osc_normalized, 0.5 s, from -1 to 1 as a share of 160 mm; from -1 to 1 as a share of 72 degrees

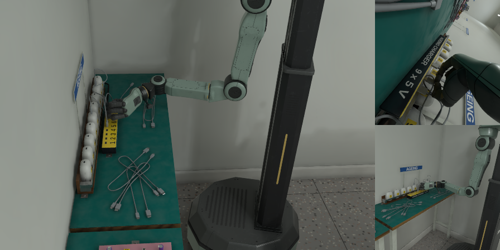R 656 173 79, 97 18 -17, -18 98 -1, 0, tips 22 46 129, 28 63 132, 8 54 76, -14 51 68. Base. Camera 92 1732 1114, 11 -82 -56, -99 -15 4

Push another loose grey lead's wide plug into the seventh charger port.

[0.001, -0.004, 0.109, 0.000, 0.000, 0.000, 1.00, 0.000, 0.000, 0.000, 0.000, 0.000, 0.000, 0.000, 0.000, 0.000, 0.000, 0.000, 0.000, 0.000, 0.000, 0.000]
